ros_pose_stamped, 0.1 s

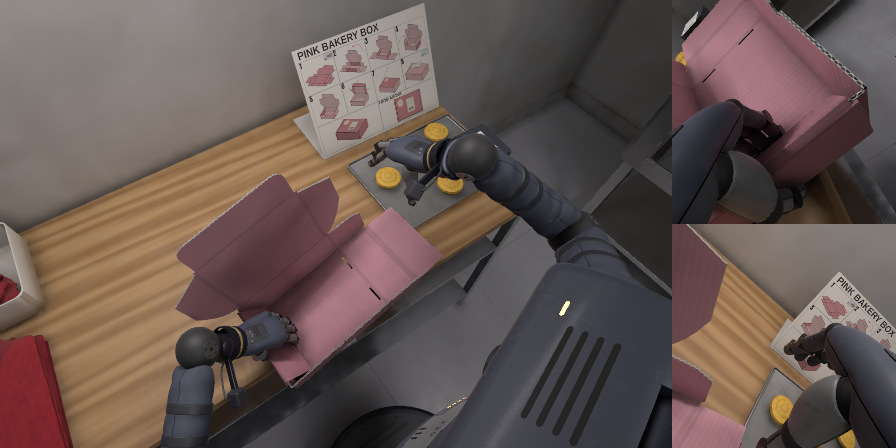R 520 -230 1055, 17 2 -99, 98 13 17, 96, tips 15 -12 123, 20 104 125, 4 106 126, -13 107 121, -28 104 102. L 416 120 825, 0 -9 -100, 2 100 -9, 30, tips 16 -26 123, 21 -75 125, 4 -67 125, -12 -72 122, -27 -76 109. Base. Camera 132 154 1728, 45 -29 -84, -54 -84 0
right_pose: {position: {x: 0.5202, y: -0.2299, z: 1.0546}, orientation: {x: 0.658, y: 0.748, z: 0.063, w: 0.055}}
right_gripper: {position: 0.0960}
right_thumb: {thumb_x: 0.0155, thumb_y: -0.0121, thumb_z: 0.1231}
right_index: {index_x: 0.0205, index_y: 0.1036, index_z: 0.1249}
right_middle: {middle_x: 0.0041, middle_y: 0.1058, middle_z: 0.1258}
right_ring: {ring_x: -0.0128, ring_y: 0.1069, ring_z: 0.1214}
right_little: {little_x: -0.0281, little_y: 0.1044, little_z: 0.1022}
left_pose: {position: {x: 0.4159, y: 0.1198, z: 0.8253}, orientation: {x: 0.008, y: 0.999, z: -0.046, w: 0.000}}
left_gripper: {position: 0.0302}
left_thumb: {thumb_x: 0.0162, thumb_y: -0.0260, thumb_z: 0.1235}
left_index: {index_x: 0.0208, index_y: -0.0752, index_z: 0.1245}
left_middle: {middle_x: 0.0040, middle_y: -0.0671, middle_z: 0.1246}
left_ring: {ring_x: -0.0122, ring_y: -0.0720, ring_z: 0.1219}
left_little: {little_x: -0.0268, little_y: -0.0765, little_z: 0.1090}
base: {forward: 0.0000, left: 0.0000, turn_left: 0.000}

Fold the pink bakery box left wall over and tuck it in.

right_pose: {position: {x: 0.5201, y: -0.2300, z: 1.0546}, orientation: {x: 0.658, y: 0.748, z: 0.063, w: 0.055}}
right_thumb: {thumb_x: 0.0155, thumb_y: -0.0114, thumb_z: 0.1234}
right_index: {index_x: 0.0205, index_y: 0.1055, index_z: 0.1247}
right_middle: {middle_x: 0.0044, middle_y: 0.1052, middle_z: 0.1256}
right_ring: {ring_x: -0.0128, ring_y: 0.1068, ring_z: 0.1214}
right_little: {little_x: -0.0279, little_y: 0.1045, little_z: 0.1022}
left_pose: {position: {x: 0.4154, y: 0.1231, z: 0.8244}, orientation: {x: 0.008, y: 0.995, z: -0.095, w: -0.003}}
left_gripper: {position: 0.0153}
left_thumb: {thumb_x: 0.0181, thumb_y: -0.0512, thumb_z: 0.1154}
left_index: {index_x: 0.0207, index_y: -0.0596, index_z: 0.1217}
left_middle: {middle_x: 0.0042, middle_y: -0.0602, middle_z: 0.1224}
left_ring: {ring_x: -0.0118, ring_y: -0.0674, ring_z: 0.1209}
left_little: {little_x: -0.0264, little_y: -0.0748, little_z: 0.1090}
base: {forward: 0.0002, left: 0.0000, turn_left: 0.000}
